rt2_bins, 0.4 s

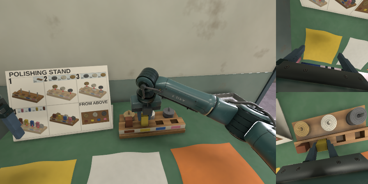R 526 -78 86, 22 -1 -98, 3 -100 1, 32. L 368 333 209, -1 0 -100, 1 -100 0, 110. Base. Head -6 31. Camera 119 -9 467, 85 -9 -52, -10 -99 0

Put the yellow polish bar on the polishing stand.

0 128 128 122 128 128 128 195 128 128 128 128 128 128 0 128 128 128 128 128
